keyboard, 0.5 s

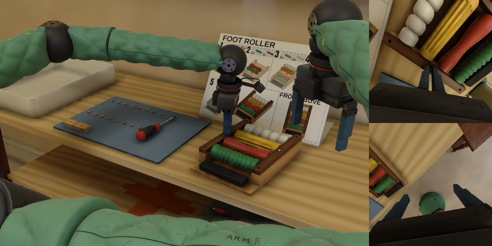R 258 362 703, 0 100 1, 47 1 -88, 110. L 124 544 1067, 0 100 0, -25 0 -97, 8. Base. Camera 611, 0 44 90, 100 0 0

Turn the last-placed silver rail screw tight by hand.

L> s1 e56 x8
